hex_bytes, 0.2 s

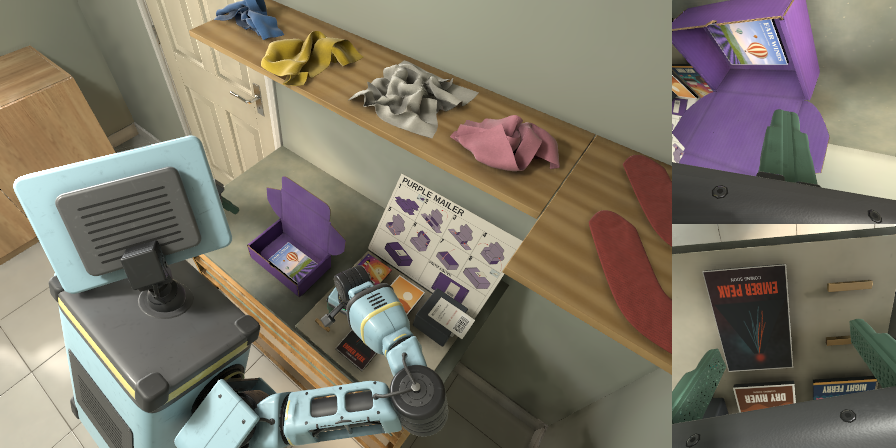R 44 1036 475, 0 100 0, -85 0 53, 107. L -316 966 818, 62 79 3, -32 22 92, 0. Base. Camera 2015, 0 79 62, 100 -1 0

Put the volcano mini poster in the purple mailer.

8856CC7FA80680C91A068800800800800800800FFF800800800
